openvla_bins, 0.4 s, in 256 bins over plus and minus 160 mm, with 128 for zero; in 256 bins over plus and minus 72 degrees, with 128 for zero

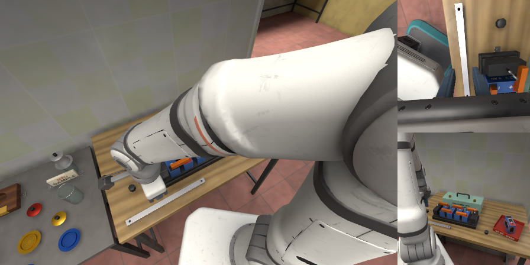R -123 165 531, -1 60 80, -50 -69 52, 30. Base. Head 8 53. Camera 1410, 0 -61 -79

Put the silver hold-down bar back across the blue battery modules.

138 156 175 128 128 128 68 128 128 128 128 128
